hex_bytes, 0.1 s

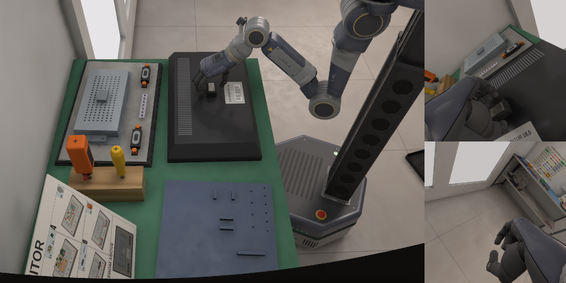R 281 858 1754, 0 100 0, -42 0 91, 4, tips 18 33 106, 18 61 108, 7 43 74, -10 40 66, -22 39 60. L 35 838 877, 0 100 0, 100 0 6, 50, tips 15 -15 125, 21 -79 125, 4 -80 125, -13 -80 122, -27 -82 109. Base. Camera 935, 3 79 61, 100 -4 0

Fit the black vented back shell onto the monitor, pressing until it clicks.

800800800800800800F458008008008008008008008008008008008008008008007FD8048448008008007AB800800800800800800800800800800800800800800800800800800
